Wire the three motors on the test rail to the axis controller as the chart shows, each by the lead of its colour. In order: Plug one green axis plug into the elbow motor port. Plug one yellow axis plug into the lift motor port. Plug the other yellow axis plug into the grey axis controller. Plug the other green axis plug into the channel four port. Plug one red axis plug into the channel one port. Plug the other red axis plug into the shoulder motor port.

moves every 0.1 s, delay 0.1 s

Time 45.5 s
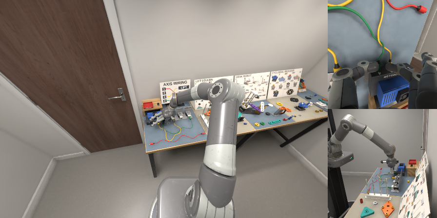C545 R495690395465593490413464466016t500479658i530613667m500518661r470616664e556563334

R486495468503471495500i500509492r500507495
R485496467504468496500
R484496466504468497500i500503497
R484497466504468498500i500503497
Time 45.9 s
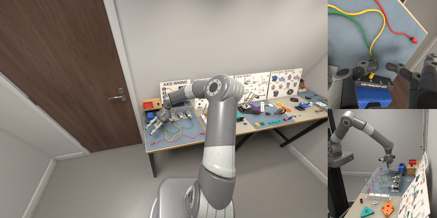C545 R489688380479596483435473429016t500479658i530619662m500518661r470624657e550558331

R484498466504468498500i500503497
R485497467504468498500i500503497
R485496467504468499500i500504497
R485497468504469500500
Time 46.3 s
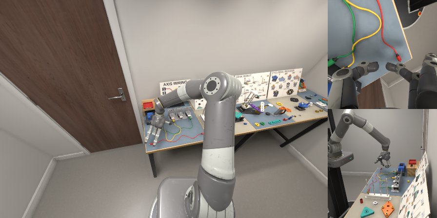C545 R483686365490598482478480404016t500479658i530616664m500518661r470624657e545554327

R487499471503472500500
R489500477502479501500i500505496
R491501484502486501500i500505496
R495502491501492500500
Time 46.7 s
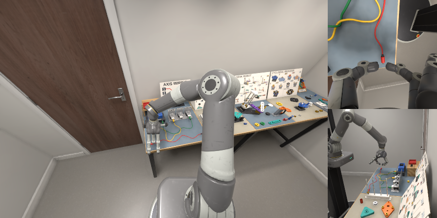C545 R478686354495599485515486402016t500479658i530622660m500518661r470624657e543551325

R497502496500497500500
Ri500502498
hold
hold
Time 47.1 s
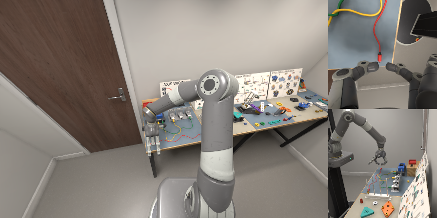C545 R476687352496599485520486403016t500479658i530623659m500518661r470624657e542551325

R499507500501500501500
R500515500503500501500i500503497
R500521500504500501500
R500524500504499501500
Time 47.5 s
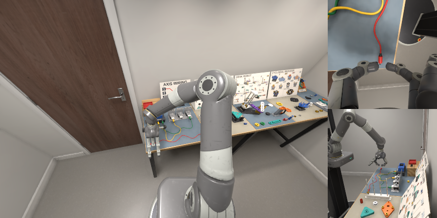C545 R476694352495599489521491403016t500479658i530622659m500518661r470624657e540553327

R500520500
R501514500501500500500
R501509500
R500505500
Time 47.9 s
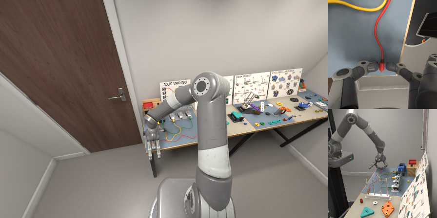C545 R476700352495599490521492403016t500479658i530622659m500518661r470624657e538556330

R500502500
hold
hold
hold
Rt500505500i500502498m500494499
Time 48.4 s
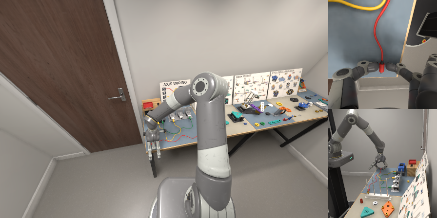C545 R476700352495599491521492403016t500479658i530622659m500518661r470624657e538556330

R500500500
hold
Rt500499500m500498500
Rt500503497i500502499m500492495r500498502
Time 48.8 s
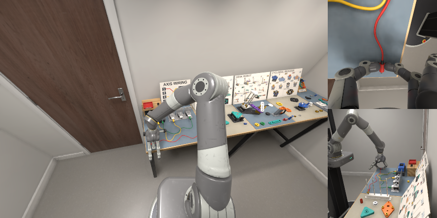C545 R476700352495599491521492403008t500483658i530621660m500514660r470624657e538556330

Rt500509494i500498501m500483490r500493506
Rt500514491i500494505m500478485r500493506
Rt500513492i500492506m500479487r500492506
R500498500t500514492i500492506m500478487r500492506
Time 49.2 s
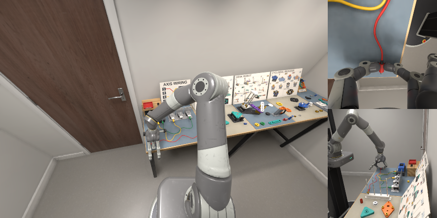C545 R476700352495599491521492403006t500483657i530617663m500512659r470617663e538556330

R500495500i500492506r500492506
R500489501498501499500i500492505m500478486r500492505
R500481502496503499500i500492505r500492505
R498478507495509500500t500515491i500494504r500492505
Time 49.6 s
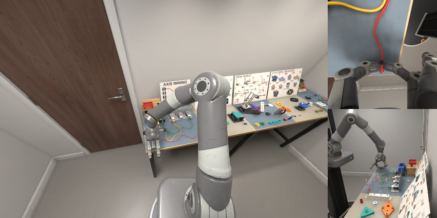C545 R476695352495599488519489402006t500483657i530607671m500512660r470607670e540555329

R497483513495518500500i500493504r500492505
R496490518496525499500
R495496521498529499500i500498501
R494499523499532500500i500498501
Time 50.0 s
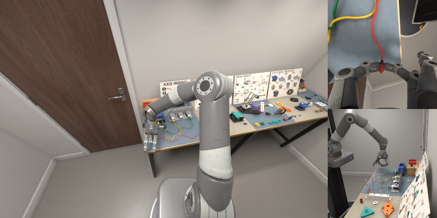C545 R474690361490598486477484404006t500483657i530601674m500512660r470600675e540555329

R495499523499533500500e493501500
R496499523499532501500e493500500
R495499523499531501500
R495499524499532501500
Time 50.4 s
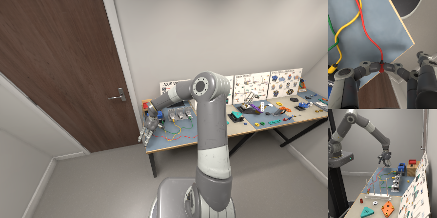C545 R471690372483598490433481428006t500483657i530600675m500512660r470599675e537555329

R495499524499532501500
R495500523500531501500
R495501522500530501500
R496505519500524501500
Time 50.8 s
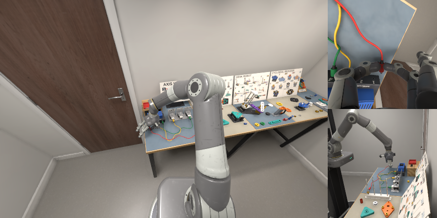C545 R469690381479598497409480463006t500483657i530599675m500512660r470599675e533556330

R497511517500516501500
R497515514500508500500
R497515511501503500500
R498510508
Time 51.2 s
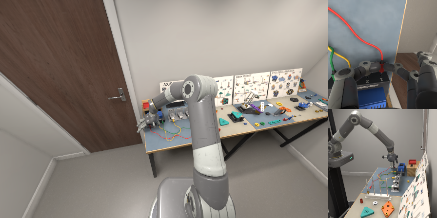C545 R467696387479598500405479478006t500483657i530599675m500512660r470599675e530560333

R500504506
R500501504
hold
hold
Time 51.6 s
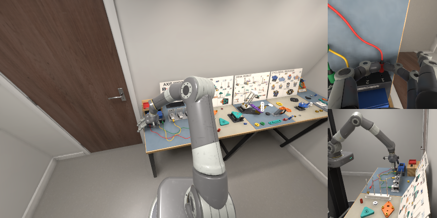C545 R467697389479598500405479478006t500483657i530599675m500512660r470599675e529562334

hold
R500499501499499500500
R499499503499498500500
R499500505499498500500
R499500505499498499500
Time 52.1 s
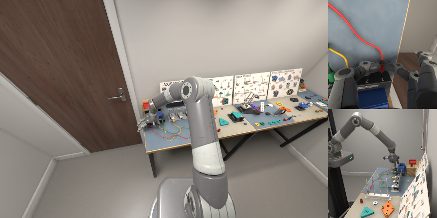C545 R467697391479598499405479476006t500483657i530599675m500512660r470599675e529563336

R499500505
R498500505499500500500
R498499506
R498499508
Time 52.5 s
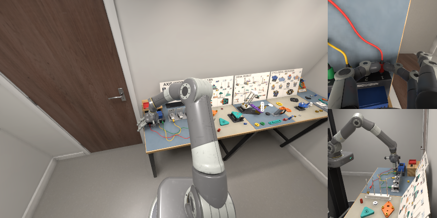C545 R466697392479598497405479476005t500484657i530599675m500512660r470599675e529565337

R498499508
R498499509
R498499511
R498498512
